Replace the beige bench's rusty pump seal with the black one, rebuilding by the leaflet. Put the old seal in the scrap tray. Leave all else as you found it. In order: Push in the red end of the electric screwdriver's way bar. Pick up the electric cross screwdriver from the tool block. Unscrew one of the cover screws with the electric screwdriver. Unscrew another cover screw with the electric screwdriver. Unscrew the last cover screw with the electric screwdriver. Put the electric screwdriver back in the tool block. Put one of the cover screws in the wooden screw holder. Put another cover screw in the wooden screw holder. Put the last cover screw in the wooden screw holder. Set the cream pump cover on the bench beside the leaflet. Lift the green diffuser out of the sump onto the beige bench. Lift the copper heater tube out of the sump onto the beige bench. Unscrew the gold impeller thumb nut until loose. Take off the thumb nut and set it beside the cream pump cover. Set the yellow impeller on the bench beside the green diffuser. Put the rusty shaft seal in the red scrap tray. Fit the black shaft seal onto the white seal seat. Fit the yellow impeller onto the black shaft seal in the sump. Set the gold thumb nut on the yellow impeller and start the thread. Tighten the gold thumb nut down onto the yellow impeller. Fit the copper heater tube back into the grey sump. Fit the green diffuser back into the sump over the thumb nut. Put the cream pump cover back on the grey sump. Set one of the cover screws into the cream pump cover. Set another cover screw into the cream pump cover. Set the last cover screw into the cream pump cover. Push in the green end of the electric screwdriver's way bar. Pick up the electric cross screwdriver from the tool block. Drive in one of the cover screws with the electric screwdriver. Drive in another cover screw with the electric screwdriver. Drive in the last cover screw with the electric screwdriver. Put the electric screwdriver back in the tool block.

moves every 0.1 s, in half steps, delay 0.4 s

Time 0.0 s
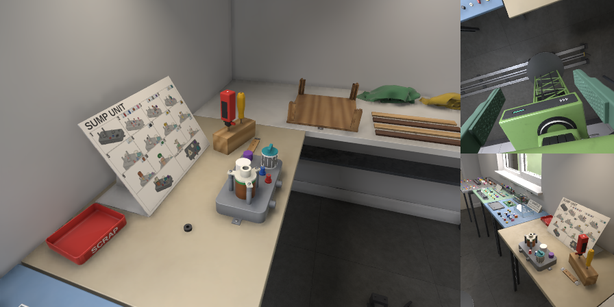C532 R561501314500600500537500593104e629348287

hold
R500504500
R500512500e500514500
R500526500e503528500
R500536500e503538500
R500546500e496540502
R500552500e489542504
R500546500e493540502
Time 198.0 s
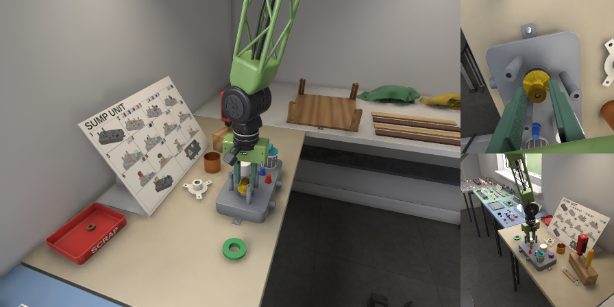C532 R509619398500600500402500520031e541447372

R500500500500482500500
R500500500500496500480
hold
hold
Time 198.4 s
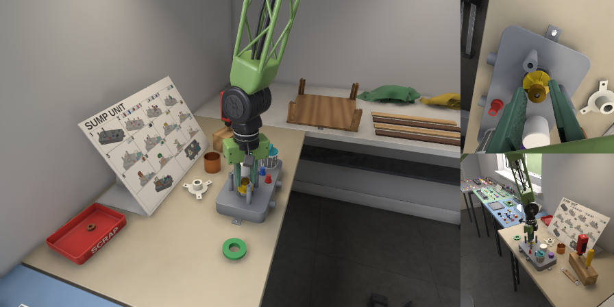C532 R509619398500600500406500466031e541447372

hold
hold
R500498500
R500498500500514500500
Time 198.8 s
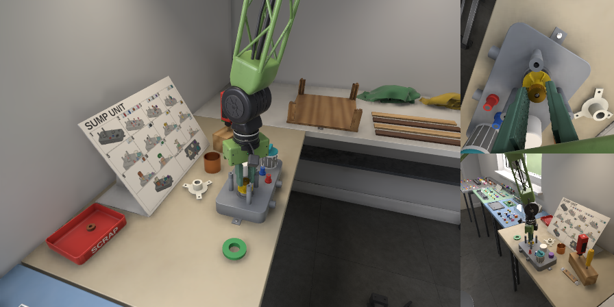C532 R509619398500600500409500458022e541447372

R500498500500536500500
R500498500500556500500
R500498500500570500500
R500498500500578500500
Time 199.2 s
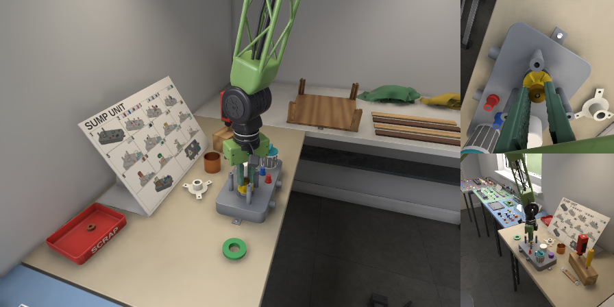C532 R509619398500600500409500458021e541447372

R500498500500578500500
R500498500500578500500
R501498498500580500500
R501498498500580500500
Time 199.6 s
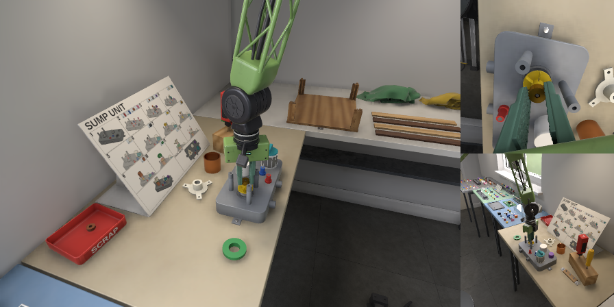C532 R509619398500600500400500497021e541447372

R501500498500578500500
R501498498500578500500
R501498498500578500500
R501498498500578500500
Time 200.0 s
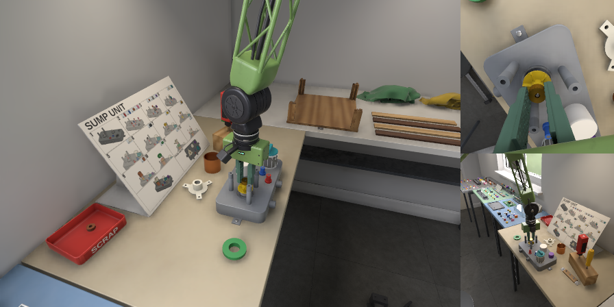C532 R509619398500600500417500555021e541447372

R501498498500580500500
R501498498500580500500
R501500498500578500500
R501500498500578500500
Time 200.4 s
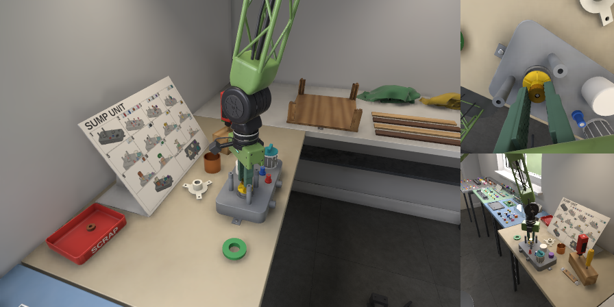C532 R509619398500600500463500593021e541447372

R502500497500578500500
R502500497500578500500
R502500497500580500500
R502500497500580500500
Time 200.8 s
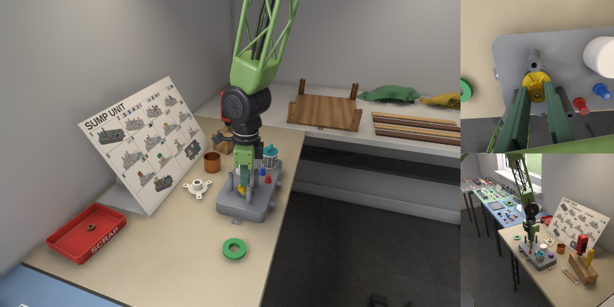C532 R509619398500600500523500597021e541447372

R502500497500578500500
R501500496498578499500
R501500496498578499500
R501500496500578500500
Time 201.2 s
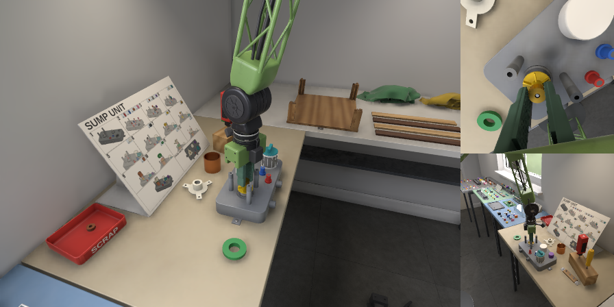C532 R509619398500600500575500567021e541447372

R501500496500580500500
R501500496500580500500
R500500497499578502500
R500500497499578502500
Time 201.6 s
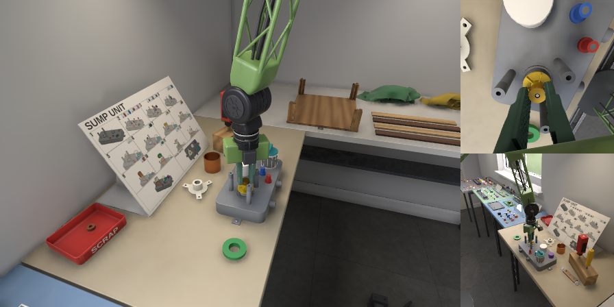C532 R509619398500600500599500512021e541447372

R500500497500578500500
R500500497500578500500
R500500497499578502500
R500500497499578502500
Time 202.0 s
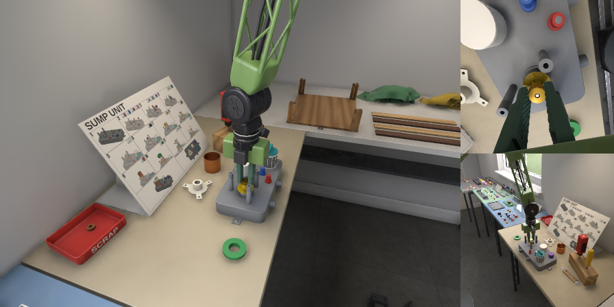C532 R509619398500600500588500453021e541447372

R500500497500580500500
R500500497500578500500
R500500497500566500500
R500500497500552500500
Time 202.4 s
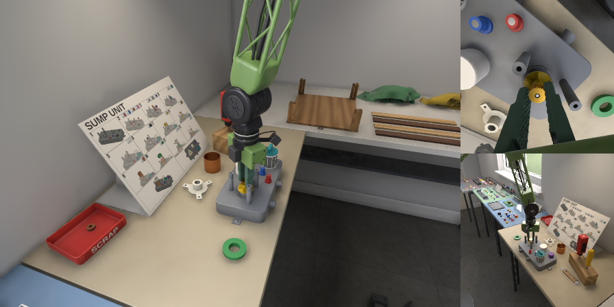C532 R510619398500600500545500411021e541447372

R500500497500530500500
hold
hold
R498500499500500500511
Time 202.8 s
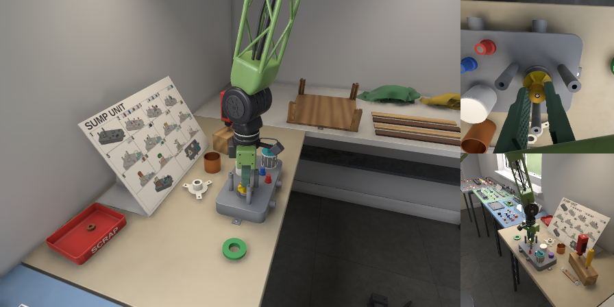C532 R510619398500600500490500401021e541447372

hold
hold
hold
R500500500500496500500
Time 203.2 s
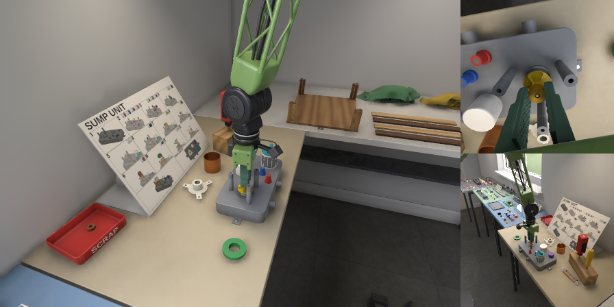C532 R510619398500600500476500403021e541447372

R500500500500476500500
R500500500500452500500
R500500500500434500500
R500500500500426500500
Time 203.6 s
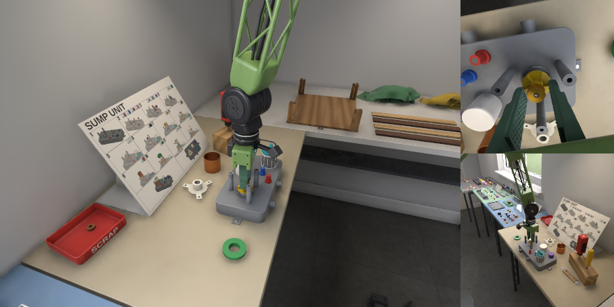C532 R509619398500600500476500403032e540447372

R500500500500422500500
R500500500500422500500
R500500500500422500500
R501500498500422500500
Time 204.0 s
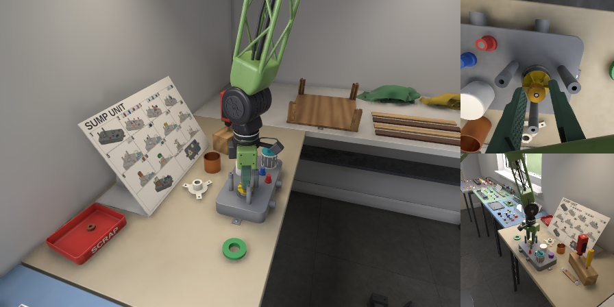C532 R509619398500600500509500400032e541447372

R500500500500422500500
R500500500500420500500
R500500500500420500500
R500500500500422500500
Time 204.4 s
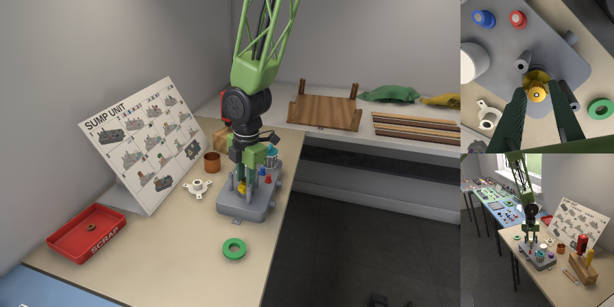C532 R509619398500600500564500423032e541447372

R500500500500422500500
R500500500500422500500
R500500500500422500500
R500500500500420500500
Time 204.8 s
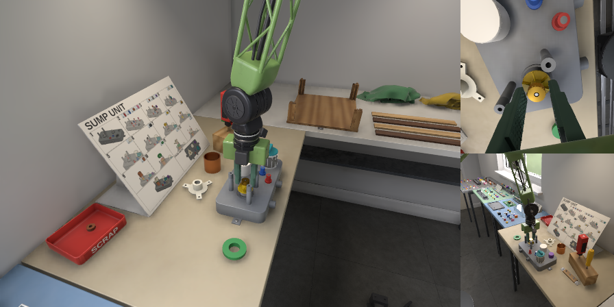C532 R509619398500600500597500474032e541447372

R500500500501420498500
R500500500501422498500
R500500500500422500500
R500500500500422500500
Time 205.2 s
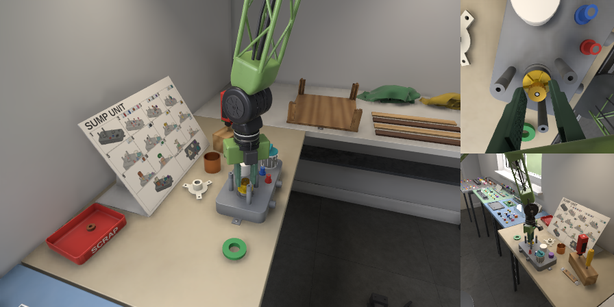C532 R509619398500600500594500533032e541447372

R500500500500422500500
R500500500500422500500
R502500501500422500500
R500498500500420500500
